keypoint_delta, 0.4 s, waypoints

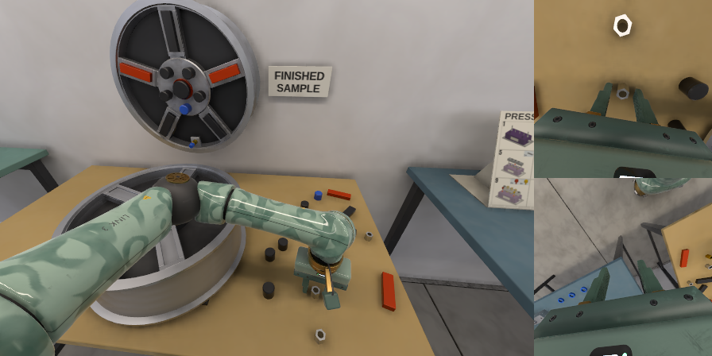R 494 246 18, 0 100 1, -93 0 36, 50. L 119 505 255, 0 100 0, -95 0 31, 38. Base. Head 21 34. Camera 528, 0 56 83, 100 0 0

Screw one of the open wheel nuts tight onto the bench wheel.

R500500501501500499501501499 L500500500535500488465500511 B500500500 E500500
